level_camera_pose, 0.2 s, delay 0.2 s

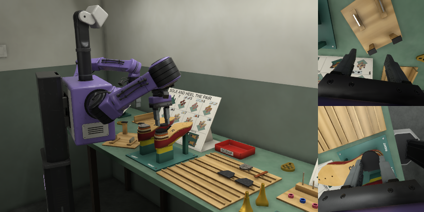R 5 416 1415, 7 99 -11, -88 1 -48, 39. L -148 411 1787, 0 100 0, -52 0 86, 68. Base. Camera 621, -1 23 97, 100 3 0
R501604604507599489412501452039 L463603697500600500448500586068 B500500500

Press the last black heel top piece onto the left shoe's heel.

R491604618502600493401503516001
